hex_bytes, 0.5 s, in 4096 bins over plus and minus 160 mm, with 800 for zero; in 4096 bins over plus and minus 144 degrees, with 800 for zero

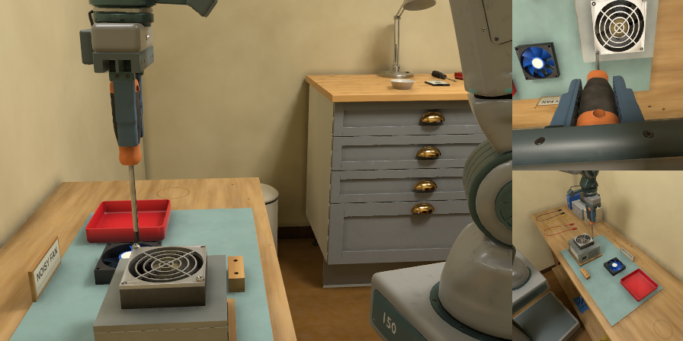R -145 132 565, -2 100 0, 7 0 -100, 32. Camera 408, 0 30 95, 100 0 0

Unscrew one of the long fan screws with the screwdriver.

7DE82D80180C7FAB75CBA
